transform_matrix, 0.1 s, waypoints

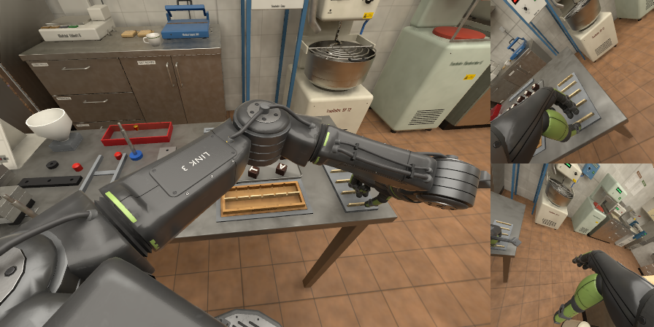R 391 -413 348, 0 0 -100, 100 0 0, 96, tips 15 -12 123, 21 106 124, 4 106 125, -13 107 122, -28 104 102. L 498 -112 46, 0 0 -100, -85 -53 0, 14, tips 15 -32 125, 24 -62 126, 7 -61 126, -10 -40 66, -21 -39 59. Base. Head 27 47. Camera 94 32 489, 61 31 -73, 45 -89 0
right matrix: 0.000 1.000 -0.002 0.391 1.000 0.000 0.002 -0.413 0.002 -0.002 -1.000 0.348; gripper: 0.096; thumb: 0.015 -0.012 0.123; index: 0.021 0.106 0.124; middle: 0.004 0.106 0.125; ring: -0.013 0.107 0.122; little: -0.028 0.104 0.102
left matrix: 0.532 -0.847 0.004 0.498 -0.847 -0.532 -0.005 -0.112 0.006 -0.001 -1.000 0.046; gripper: 0.014; thumb: 0.015 -0.032 0.125; index: 0.024 -0.062 0.126; middle: 0.007 -0.061 0.126; ring: -0.010 -0.040 0.066; little: -0.021 -0.039 0.059
base: 0.000 0.000 0.000
head: 0.463 0.812

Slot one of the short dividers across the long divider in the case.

right matrix: 0.000 1.000 -0.001 0.392 1.000 0.000 0.001 -0.412 0.001 -0.001 -1.000 0.348
left matrix: 0.531 -0.847 0.004 0.498 -0.847 -0.531 -0.005 -0.112 0.006 -0.001 -1.000 0.039; gripper: 0.015
base: 0.000 0.000 -0.001
head: 0.459 0.812
